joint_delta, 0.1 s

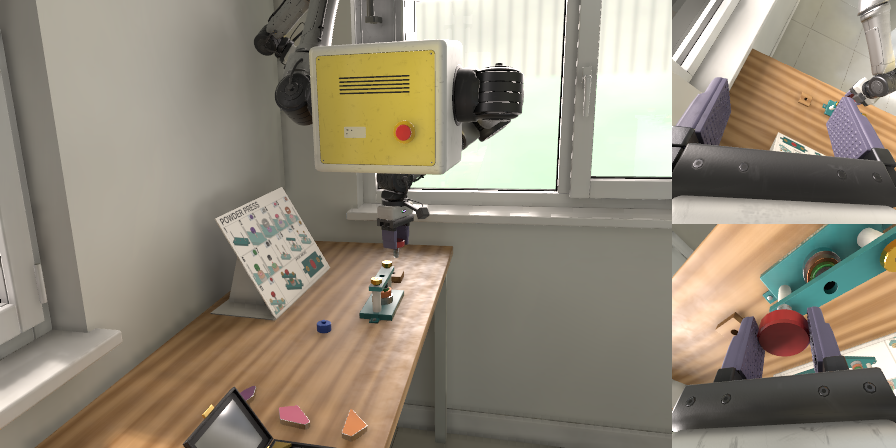R joints 80 -9 -127 127 -121 69 -107, 169 41 168, 0 0 -100, -95 31 0, 43. L joints 150 -5 125 113 -111 -100 37, 419 361 616, 33 -75 -57, -91 -40 0, 94. Torso joints 535. Base. Camera -1312 -434 620, 89 39 -25, 39 -92 -4

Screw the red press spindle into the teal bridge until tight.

R455483519501490553282490 L501500500500500499501500 T499 B500500500
